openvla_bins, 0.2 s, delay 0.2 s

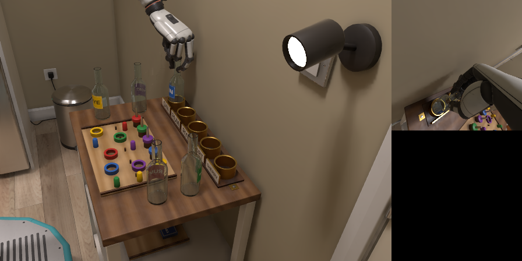R -64 -233 1235, -5 84 55, 86 31 -40, 16, tips 21 44 176, 33 82 178, 8 80 178, -14 61 80, -31 59 73. Base. Camera 690, 5 -83 -56

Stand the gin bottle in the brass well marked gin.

128 128 128 128 128 128 27 127 120 130 129 134 130 128 130 129 128 128 128 128 128 128 128 128 128
